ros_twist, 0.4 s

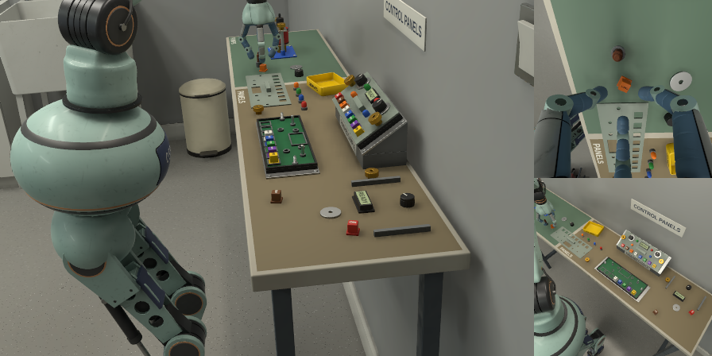R 330 473 52, 0 -1 -100, 85 -52 1, 48, tips 0 -32 147, 27 16 147, -28 16 146. Base. Camera 231 -1361 542, 4 90 -43, 99 -8 -7

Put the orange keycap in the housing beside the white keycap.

twist: {linear: {x: 0.001, y: 0.011, z: -0.011}, angular: {x: 0.00, y: 0.00, z: 0.03}}
gripper: {position: 0.048}
thumb: {thumb_x: 0.000, thumb_y: 0.000, thumb_z: 0.000}
index: {index_x: 0.000, index_y: 0.000, index_z: 0.000}
middle: {middle_x: 0.000, middle_y: 0.000, middle_z: 0.000}
cmd_vel: {linear: {x: 0.000, y: 0.000}, angular: {z: 0.000}}
